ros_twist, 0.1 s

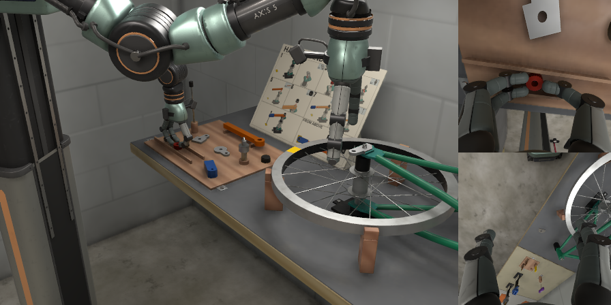R 619 -136 1159, 0 0 -100, 0 100 0, 126, tips 0 -75 146, 12 74 147, -12 74 147. L 79 417 818, 0 1 -100, 87 -49 0, 19, tips 0 20 129, 12 -17 130, -12 -16 130. Base. Camera 681 -831 1461, -29 85 -44, 95 32 -2

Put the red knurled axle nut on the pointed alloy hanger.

right_twist: {linear: {x: 0.000, y: 0.000, z: 0.000}, angular: {x: 0.00, y: 0.00, z: 0.00}}
right_gripper: {position: 0.126}
right_thumb: {thumb_x: 0.000, thumb_y: 0.000, thumb_z: 0.000}
right_index: {index_x: 0.000, index_y: 0.000, index_z: 0.000}
right_middle: {middle_x: 0.000, middle_y: 0.000, middle_z: 0.000}
left_twist: {linear: {x: 0.000, y: 0.000, z: 0.000}, angular: {x: 0.00, y: 0.00, z: 0.00}}
left_gripper: {position: 0.004}
left_thumb: {thumb_x: 0.000, thumb_y: 0.000, thumb_z: 0.000}
left_index: {index_x: 0.000, index_y: 0.000, index_z: 0.000}
left_middle: {middle_x: 0.000, middle_y: 0.000, middle_z: 0.000}
cmd_vel: {linear: {x: 0.000, y: 0.000}, angular: {z: 0.00}}
